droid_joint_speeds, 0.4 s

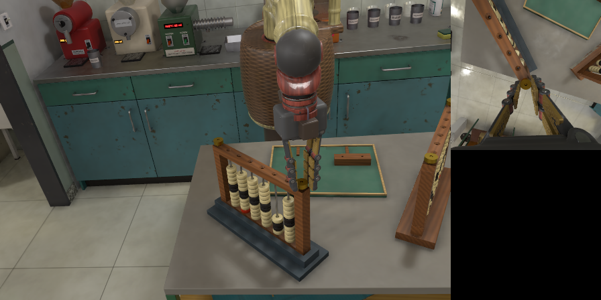R joints 2 64 6 37 0 73 -21, 875 -21 253, 0 0 -100, -32 95 0, 24. Torso joints 417. Base. Camera 1549 -78 781, -83 -12 -54, -6 99 -12

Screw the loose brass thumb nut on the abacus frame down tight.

[0.00, -0.01, 0.01, 0.01, 0.00, -0.02, 2.02, 0.89, 0.000, 0.000, 0.000, 0.000]
